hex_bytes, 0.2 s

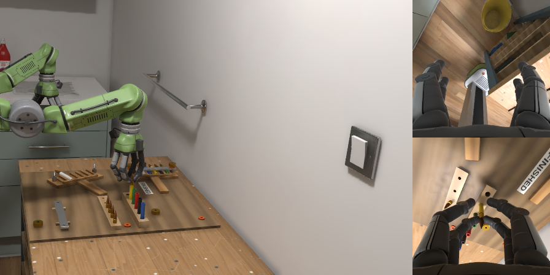R -189 604 1581, 1 100 0, 63 -1 78, 20, tips 18 -18 146, 18 18 147, -18 10 144, -18 -10 144. L -596 576 2106, 0 100 0, 90 0 -44, 126, tips 18 74 147, 18 -74 147, -18 -74 147, -18 74 147. Base. Camera 701, 3 27 96, 100 -9 0

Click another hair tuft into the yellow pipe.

8107F685B800800800D6A800800800800800800800800800800800800800800800800800800000800800800800800800800800800800800800800800800
